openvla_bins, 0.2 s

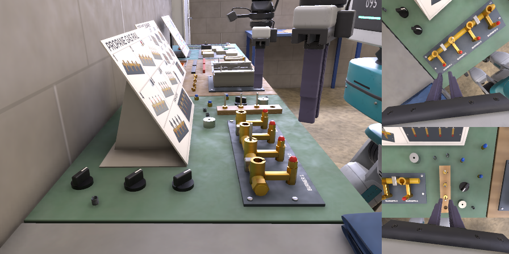R 206 -135 911, 3 93 37, 19 -37 91, 19. L 197 -24 496, 4 93 37, 54 -33 77, 19. Base. Camera 316, -3 -93 -37

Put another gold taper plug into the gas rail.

128 140 133 128 128 128 39 128 128 128 128 128 128 37 128 128 128
